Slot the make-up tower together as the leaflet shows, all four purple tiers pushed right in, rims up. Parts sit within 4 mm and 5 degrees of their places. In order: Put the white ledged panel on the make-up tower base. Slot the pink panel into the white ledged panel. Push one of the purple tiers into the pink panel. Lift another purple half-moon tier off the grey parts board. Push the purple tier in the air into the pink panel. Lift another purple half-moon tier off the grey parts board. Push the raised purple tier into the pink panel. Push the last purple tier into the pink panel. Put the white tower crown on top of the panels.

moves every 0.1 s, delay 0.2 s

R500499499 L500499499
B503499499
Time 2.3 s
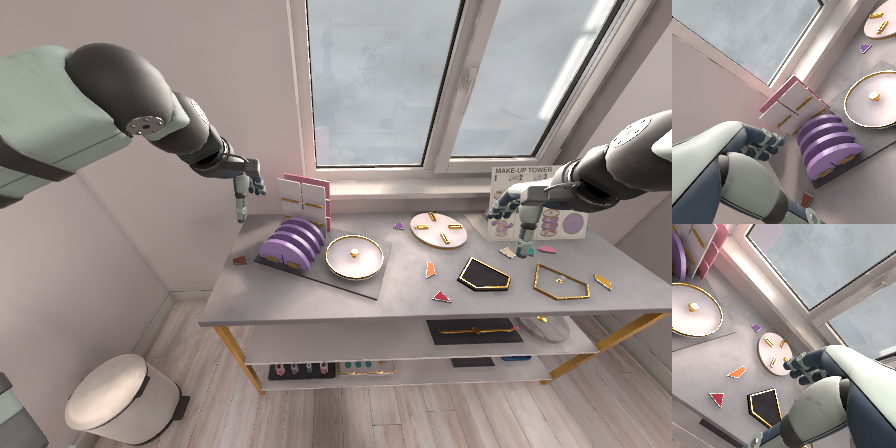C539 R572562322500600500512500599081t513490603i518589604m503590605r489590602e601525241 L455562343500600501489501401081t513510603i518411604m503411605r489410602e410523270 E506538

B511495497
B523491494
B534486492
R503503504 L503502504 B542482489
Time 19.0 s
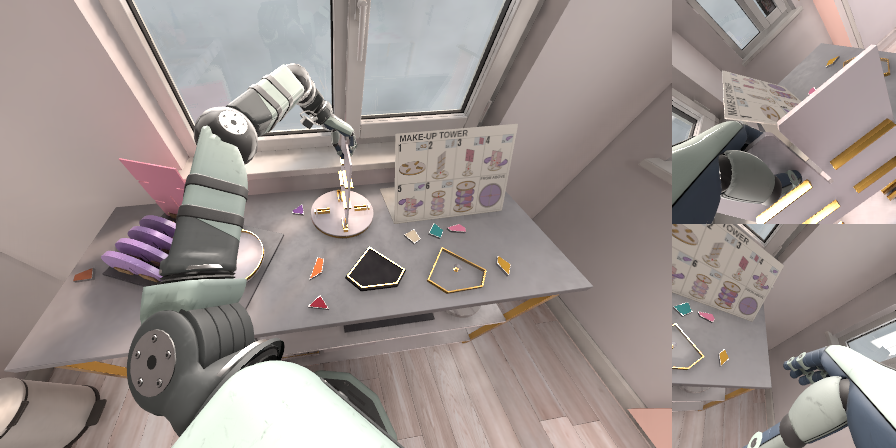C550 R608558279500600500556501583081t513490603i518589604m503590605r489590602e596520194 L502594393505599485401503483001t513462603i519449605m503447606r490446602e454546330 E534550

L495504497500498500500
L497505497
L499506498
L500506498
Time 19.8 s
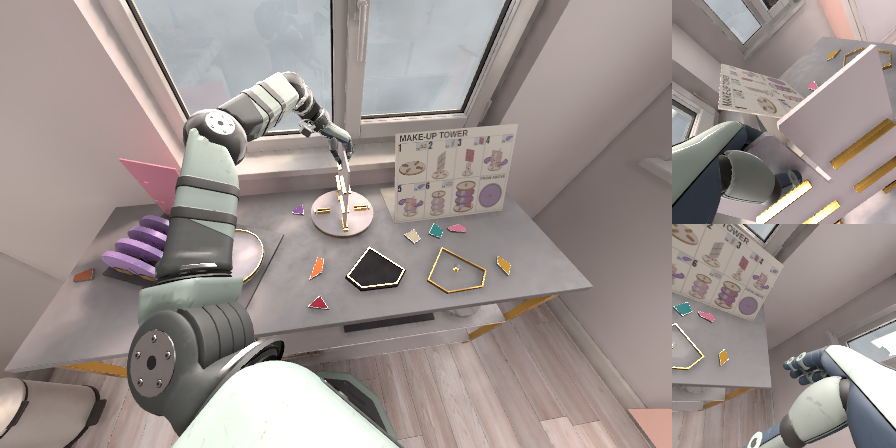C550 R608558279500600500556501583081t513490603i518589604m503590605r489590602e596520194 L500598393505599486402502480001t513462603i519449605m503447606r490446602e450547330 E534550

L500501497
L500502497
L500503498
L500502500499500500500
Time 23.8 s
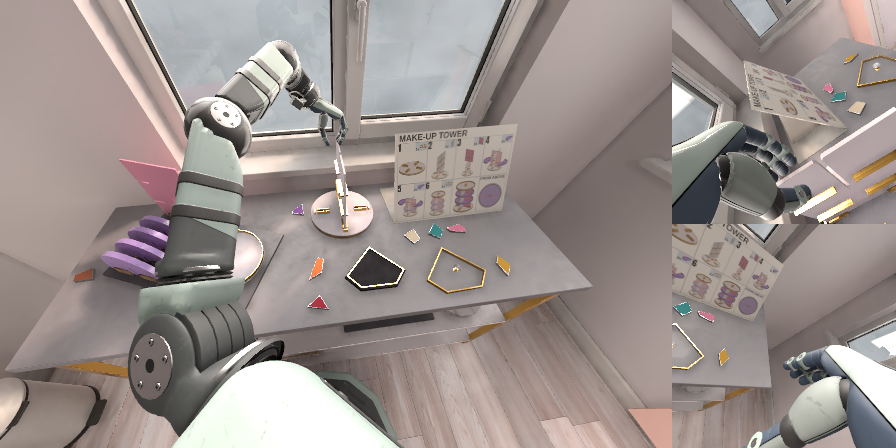C550 R608558279500600500556501583081t513490603i518589604m503590605r489590602e596520194 L493582396507599485405502467022t513478604i518443605m503443605r489443602e451541328 E534550

L447502507502485500500
L447506508501488500500e479507497
L447507508501490500500e485509499
L447508508501490499500e487510500
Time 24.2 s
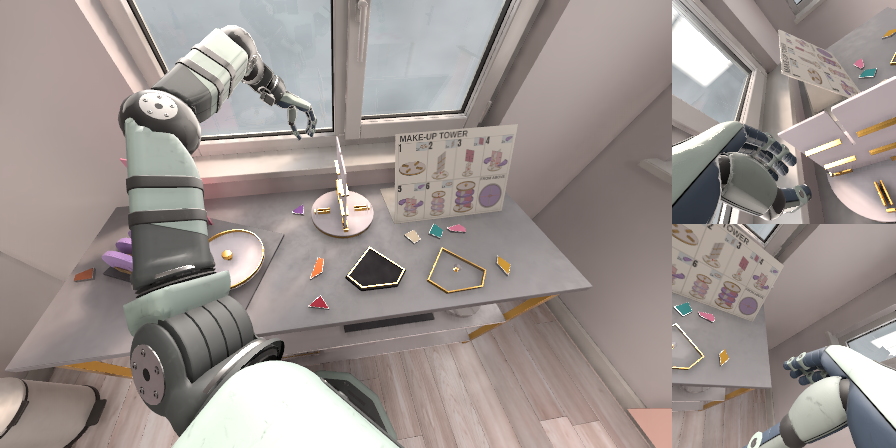C550 R608558279500600500556501583081t513490603i518589604m503590605r489590602e596520194 L472580398510599490417503444022t513478604i518443605m503443605r489443602e435538323 E534550

L447507507500490499500
L446508507500490499500
L447508507500489499500
L449508507500486498500
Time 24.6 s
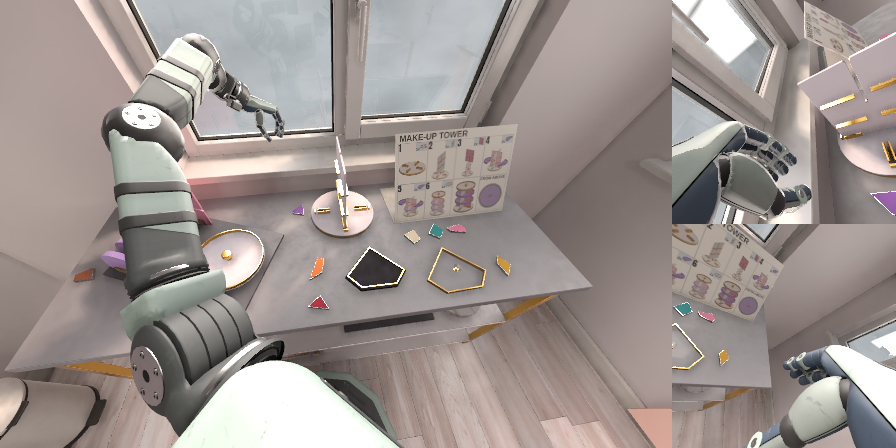C550 R608558279500600500556501583081t513490603i518589604m503590605r489590602e596520194 L449584402513599493426504432022t513478604i518443605m503443605r489443602e429542323 E534550

L454507506500485497500
L461506505499485496500
L471504503499487497500
L481502502500490498500
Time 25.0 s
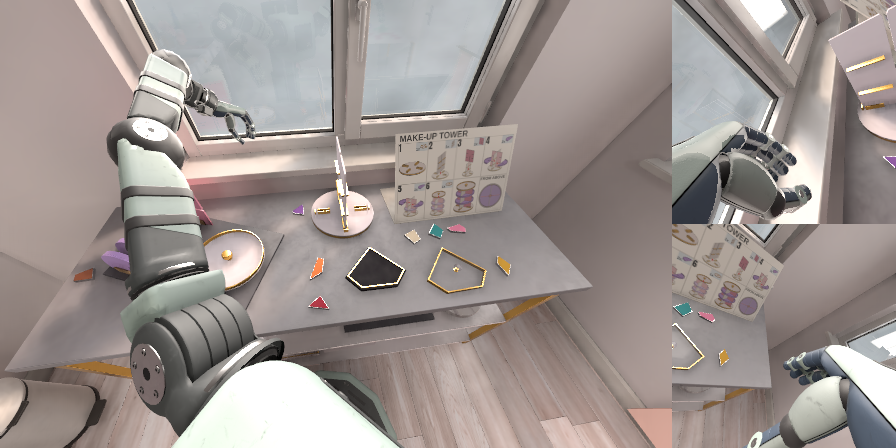C550 R608558279500600500556501583081t513490603i518589604m503590605r489590602e596520194 L427587405517598495441506420022t513478604i518443605m503443605r489443602e426548324 E534550

L490500500500494499500
L496499499
L500499498500499500500
L501499498
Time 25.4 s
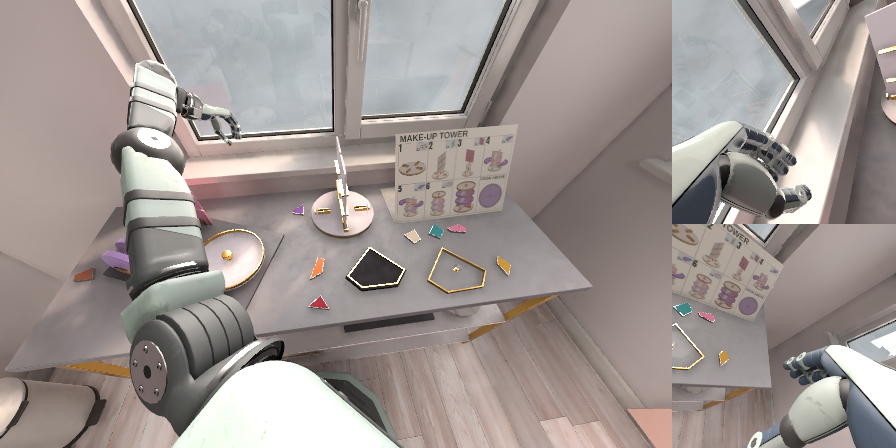C550 R608558279500600500556501583081t513490603i518589604m503590605r489590602e597520194 L418589407522598497454507412022t513478604i518443605m503443605r489443602e424551324 E534550

hold
B499502505
B495506518
B489512536
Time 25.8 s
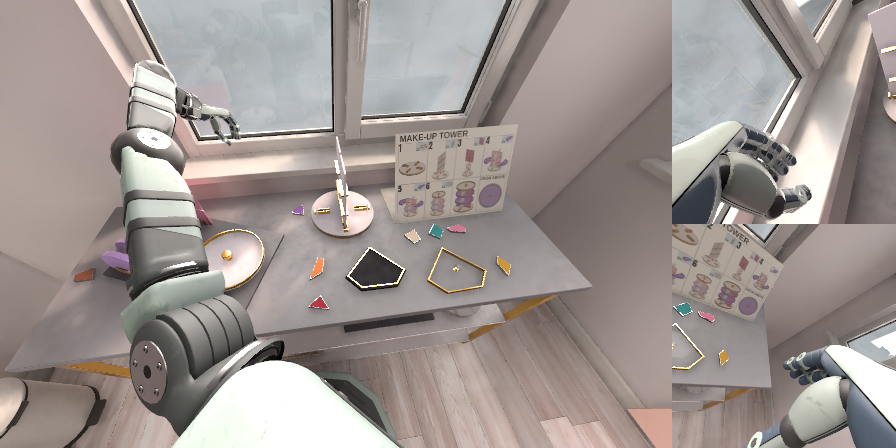C550 R608558279500600500556501583081t513490603i518589604m503590605r489590602e597520194 L418589407522598497455507411022t513478604i518443605m503443605r489443602e424551324 E534550

B484517551
B482520559
B483519557
B486516547
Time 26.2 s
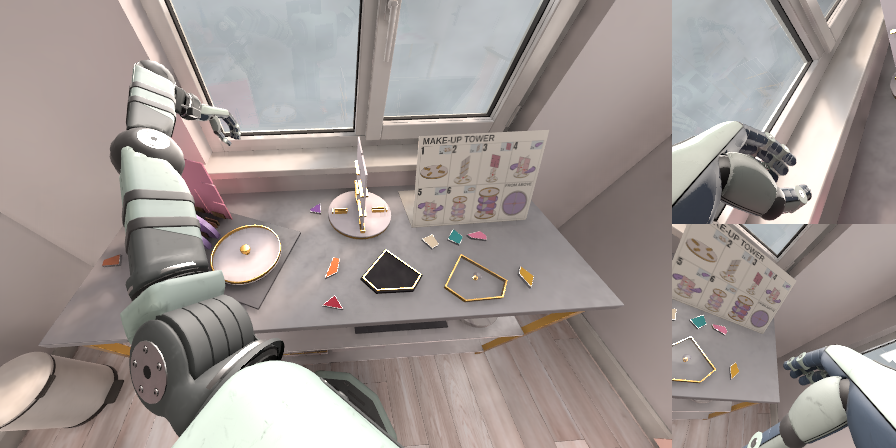C550 R608558279499600500556501583081t513490603i518589604m503590605r489590602e595520194 L417589407521598497455507411022t513478604i518443605m503443605r489443602e422551324 E534550

B491510530
B497504512
hold
hold
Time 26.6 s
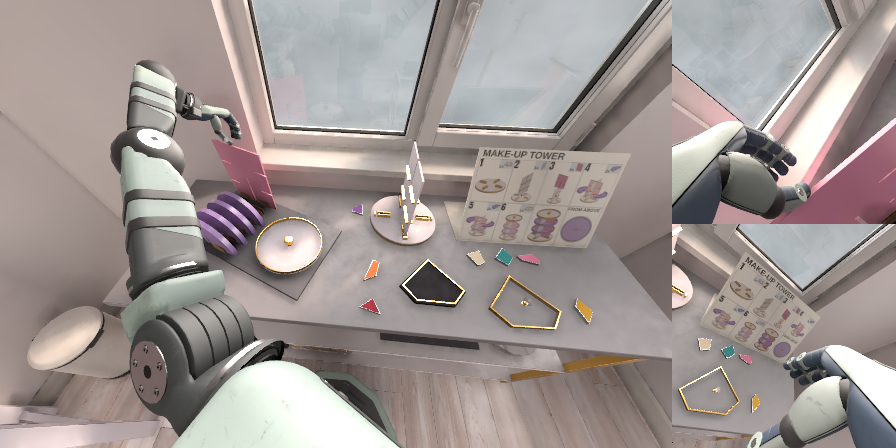C550 R609558279500600499556500583081t513490603i518589604m503590605r489590602e599521194 L419589407522597497455508411020t513476604i518443605m503443605r489443602e426551324 E534550

hold
hold
hold
hold
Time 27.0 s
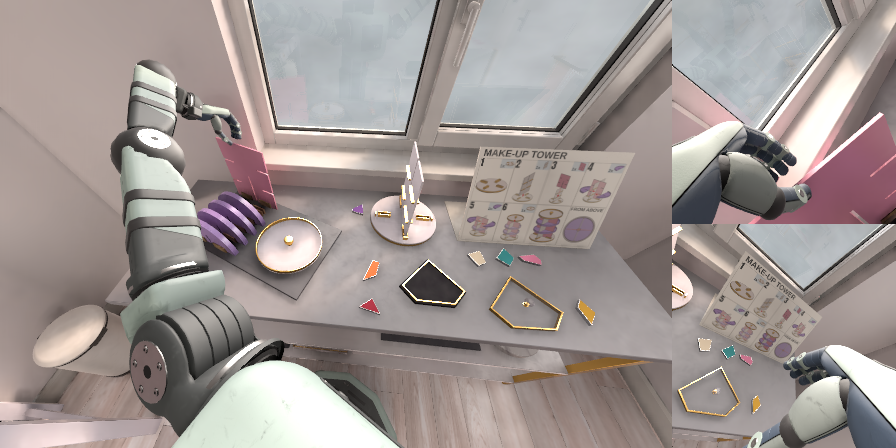C550 R608558279499600500556501583081t513490603i518589604m503590605r489590602e596520194 L418589407521598497454507411021t513477604i518443605m503443605r489443602e423551324 E534550

hold
hold
L500499498
R499499498
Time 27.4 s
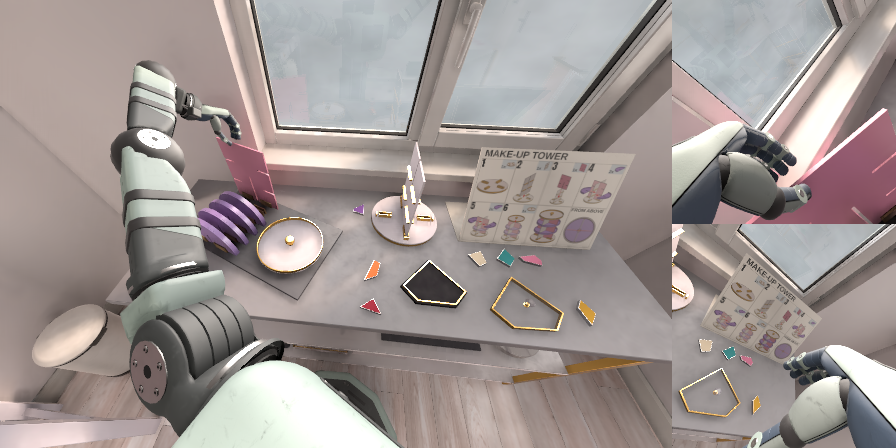C550 R608558279500600500556500583081t513490603i518589604m503590605r489590602e597520194 L418589407522598497455507411021t513477604i518443605m503443605r489443602e424551324 E534550

L499499498
L501495498
L502491498
L502489497
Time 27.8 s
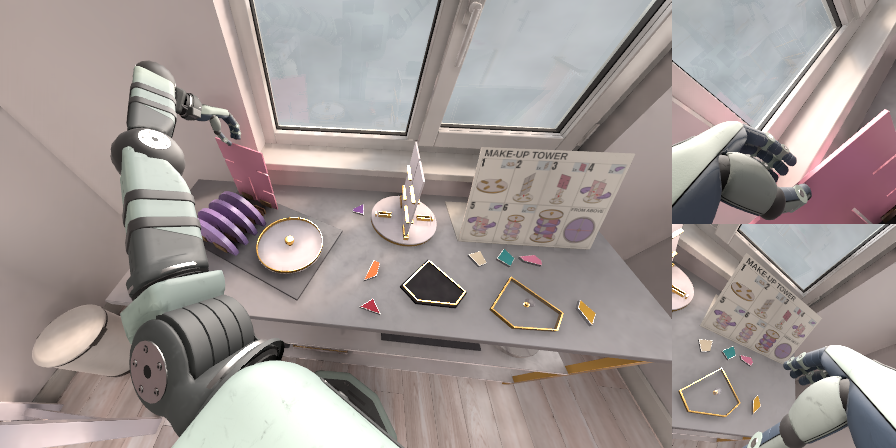C550 R608558279500600500556500583081t513490603i518589604m503590605r489590602e597520194 L418589407522598497455507411021t513477604i518443605m503443605r489443602e424551324 E534550

L501488497
L500489498
L501492498
L501496498
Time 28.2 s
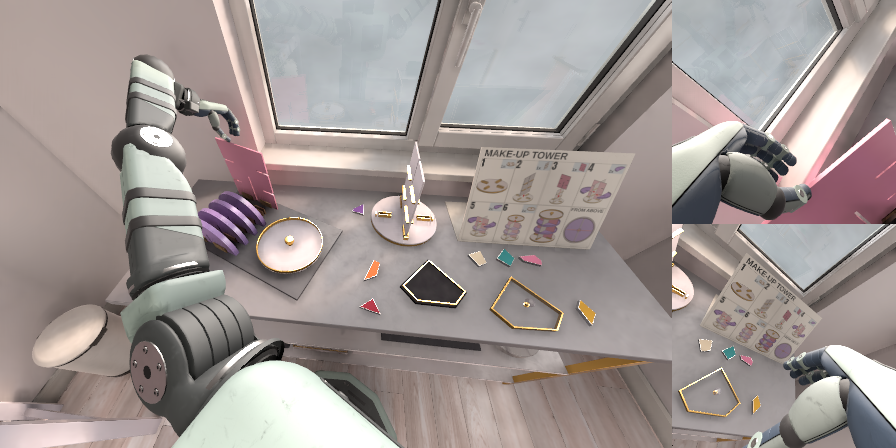C550 R608558279500600500556501583081t513490603i518589604m503590605r489590602e596520194 L418586407522598497455507411021t513477604i518443605m503443605r489443602e425550324 E534550

hold
hold
L500500498
L499502497500499500500
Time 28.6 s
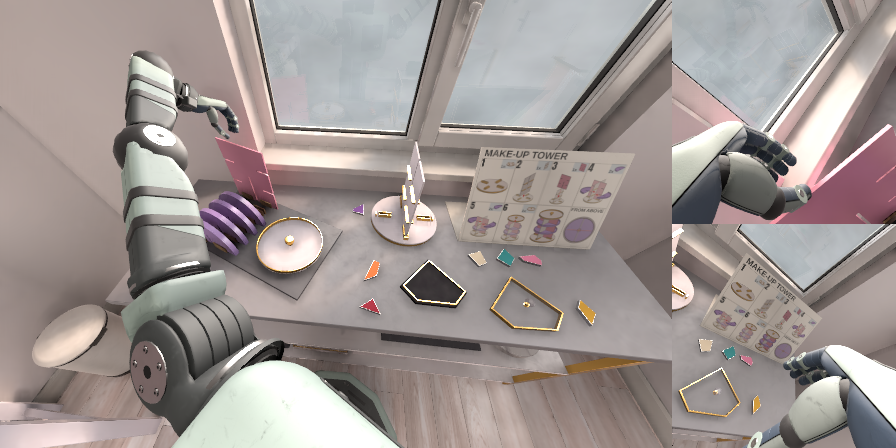C550 R608558279500600500556501583081t513490603i518589604m503590605r489590602e596520194 L418583407522598497454507411021t513477604i518443605m503443605r489443602e426550324 E534550

L498506497
L498509497
L499514496
L499519496
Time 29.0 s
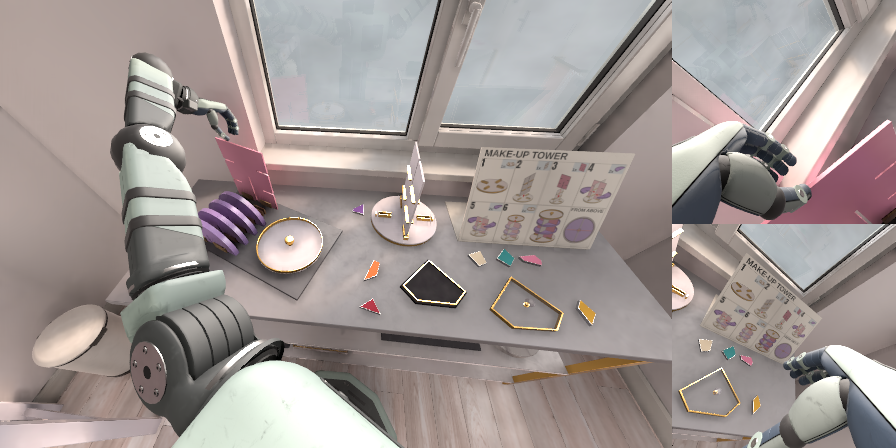C550 R608558279500600500556501583081t513490603i518589604m503590605r489590602e596520194 L417586406522598497455507411021t513477604i518443605m503443605r489443602e425550324 E534550

L499524497
L499527498
L500526498
L500523497
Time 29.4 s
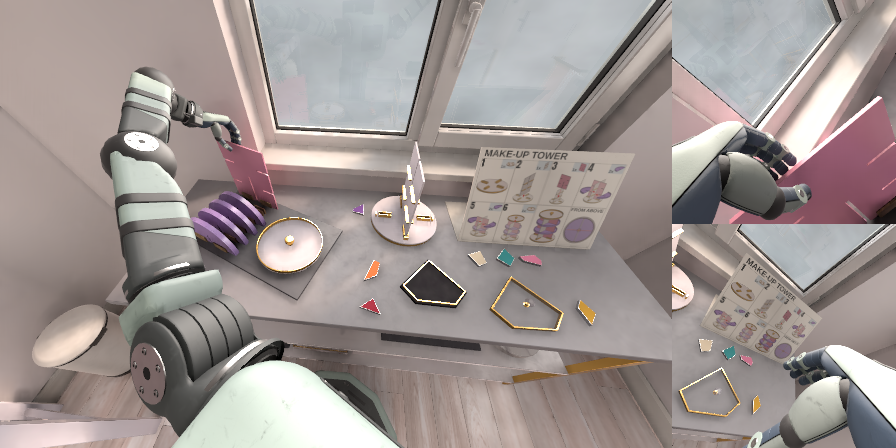C550 R608558279500600500556501583081t513490603i518589604m503590605r489590602e596520194 L417595406522598497455507411021t513477604i518443605m503443605r489443602e421552323 E534550

L500518497
L500513498501499500500
L500508498
L501503498500500500500
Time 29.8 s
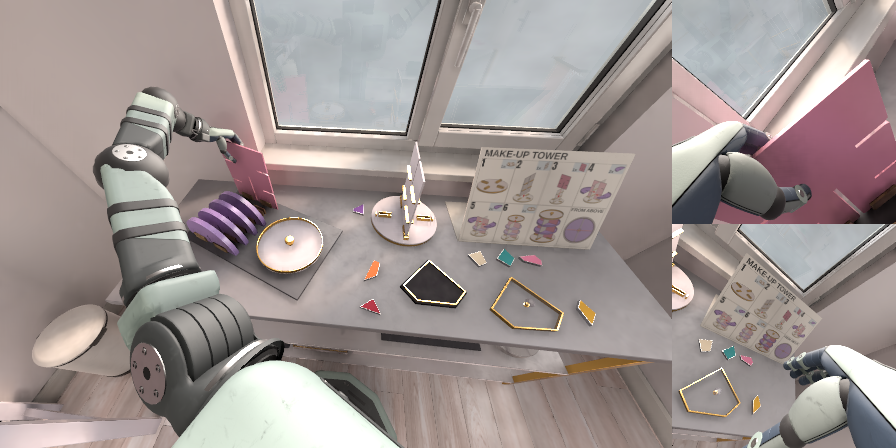C550 R608558279500600500556501583081t513490603i518589604m503590605r489590602e597520194 L417604406522598497455507411021t513477604i518443605m503443605r489443602e416556321 E534550

hold
hold
L500499498
hold
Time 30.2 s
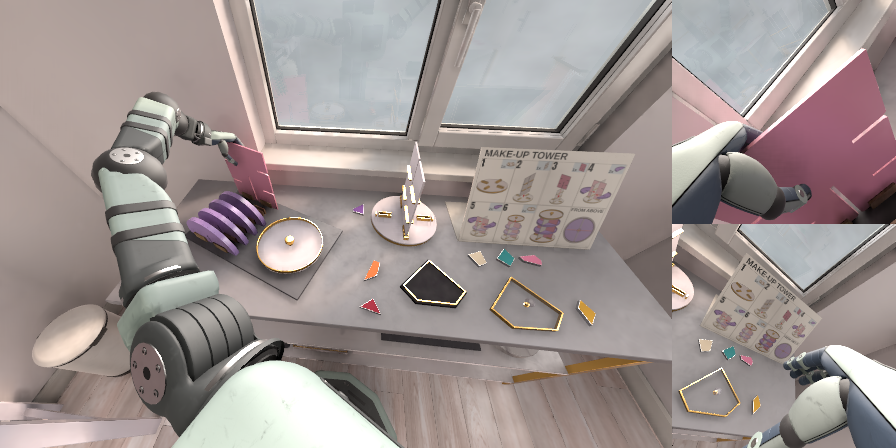C550 R608558279500600500556501583081t513490603i518589604m503590605r489590602e597520194 L417606406522598497456507411021t513477604i518443605m503443605r489443602e415557320 E534550

Lt499494500i500503500m500504500r500505500
Lt499490499i500507498
Lt500490499i500507498m500504500
Lt501489498i500507498m500503500
Lt502489497i500507497
Lt502489497i500507497
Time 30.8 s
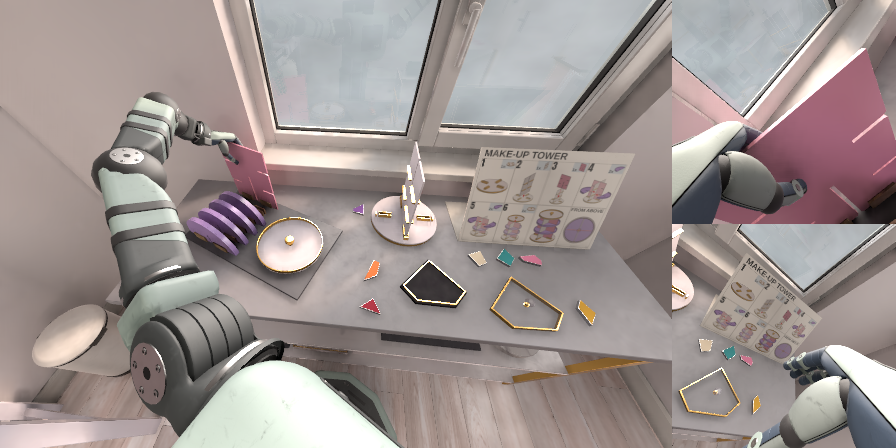C550 R608558279500600500556501583081t513490603i518589604m503590605r489590602e597520194 L417606406522598497456507411009t512469604i518449604m503447605r489447602e415557320 E534550

Lt502488496
Lt502487495i500507497
Lt502485493
Lt502484492
Lt502484492
Lt502484492
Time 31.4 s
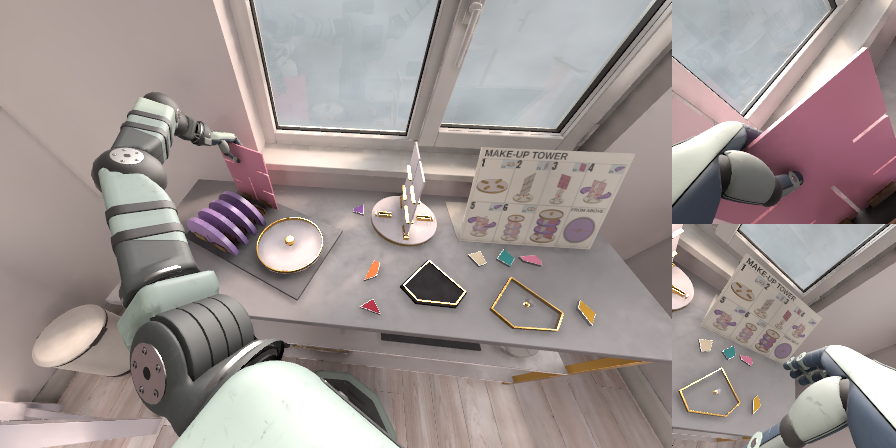C550 R608558279500600500556501583081t513490603i518589604m503590605r489590602e597520194 L417606406522598497456507411001t514463603i519450603m503449605r490448602e415557320 E534550

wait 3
L501498498
hold
hold
L501494498
L501490498
L501484498e508495504
L500479497e510493505
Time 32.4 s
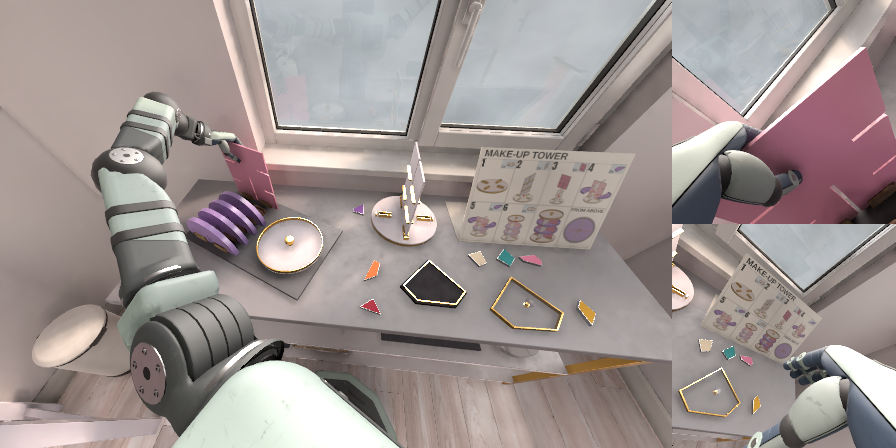C550 R608558279500600500556501583081t513490603i518589604m503590605r489590602e597520194 L417606405521598497456507411001t514462602i519450603m503448605r489447602e415557320 E534550

L501476497e511492506
L501476498e511491504
L500482498e508494503
L500488498e506497503
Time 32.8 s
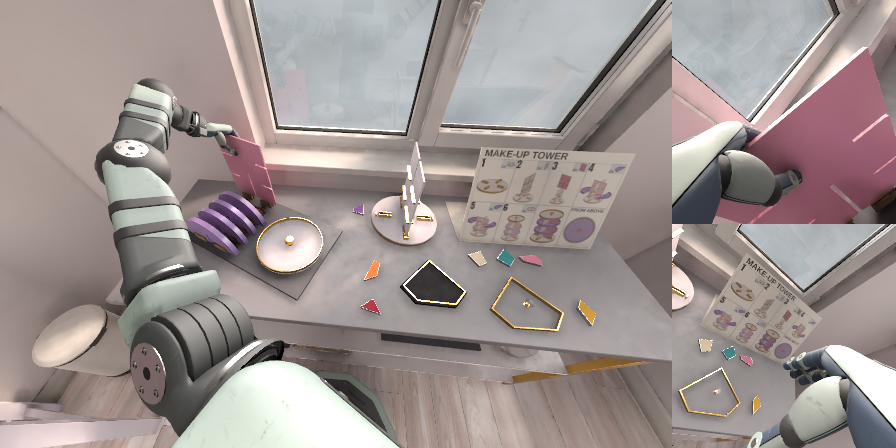C550 R608558279500600500556501583081t513490603i518589604m503590605r489590602e597520194 L417599405522598497456507411001t514462602i519450603m503448606r489447602e418554321 E534550

hold
L501497498
hold
hold
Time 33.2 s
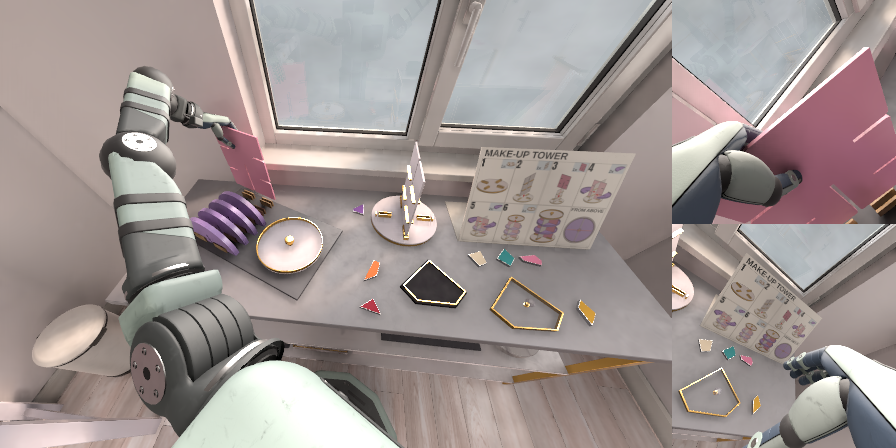C550 R608558279500600500556501583081t513490603i518589604m503590605r489590602e597520194 L417594406521598497456507411001t514462602i519450603m503448606r489447603e421552322 E534550

L506494496500499500500
L512491495500497500500
L521486494500496500500
L529481492500494500500
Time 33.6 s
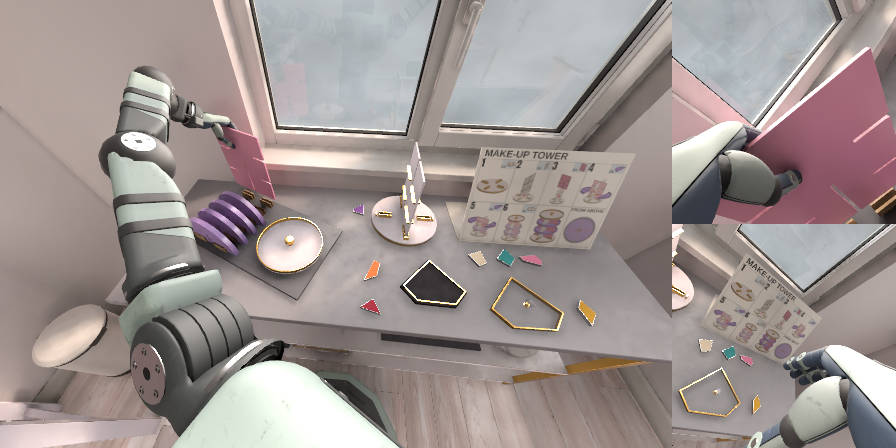C550 R608558279500600499556501583081t513490603i518589604m503590605r489590602e597520194 L418593405521598497456507410001t514462602i519450603m503448606r489447603e421551322 E534550

L538475491500493500500
L543472490500493500500
L545472490500493500500
L546474489500494500500
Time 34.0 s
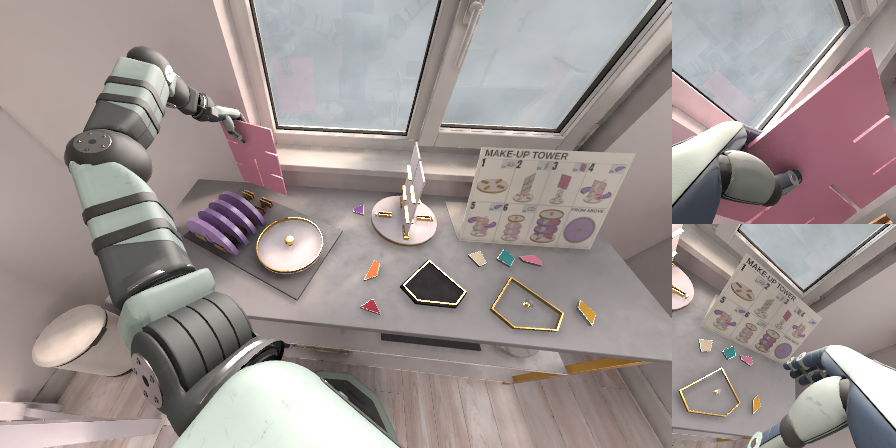C550 R608558279500600500556501583081t513490603i518589604m503590605r489590602e597520194 L430587403522598499464507407001t514462602i519450603m503448606r489447603e415548317 E534550

L547475489500496500500
L547475489500498500500
L546475489500498500500
L546475489
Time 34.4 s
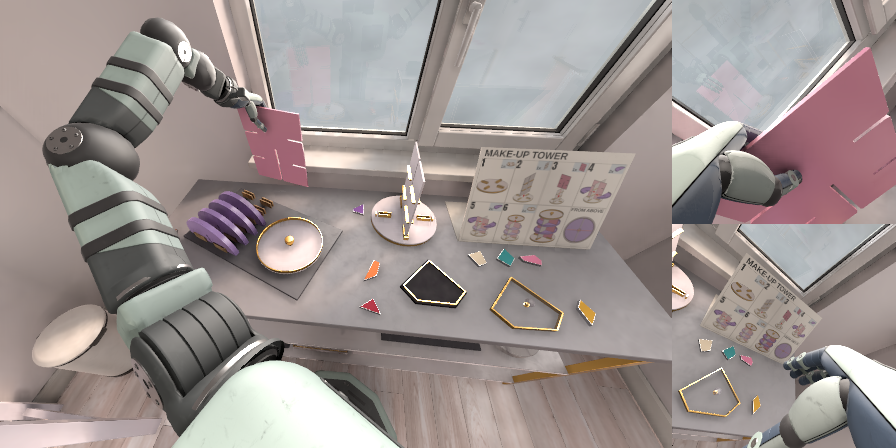C550 R608558279500600500556501583081t513490603i518589604m503590605r489590602e596520194 L449576400521598500472507404001t514462602i519450603m503448606r489447603e415544315 E534550

L547475489500499499500
L547475489500498499500
L546475489500498500500
L546476489e536482504
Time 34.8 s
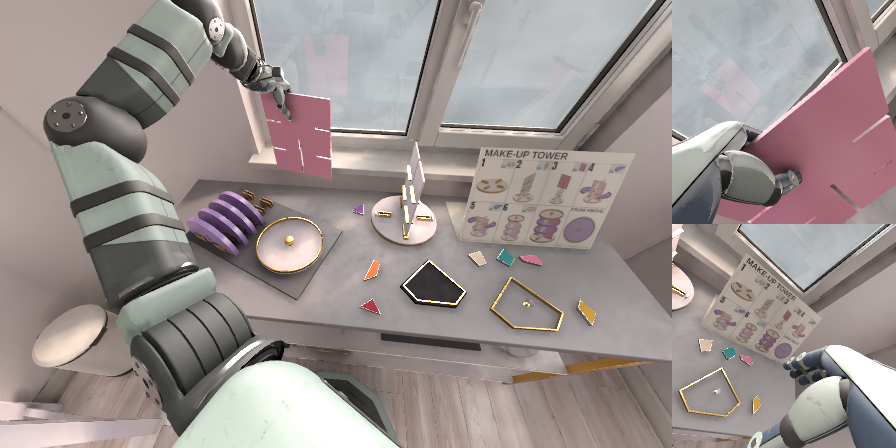C550 R608558279500600500556501583081t513490603i518589604m503590605r489590602e596520194 L469566397521598501474506404001t514462602i519450603m503448606r489447603e423536315 E534550

L547476490500499500500e539484503
L546476490500498500500
L546475489500498499500
L546475489500498499500e548482492
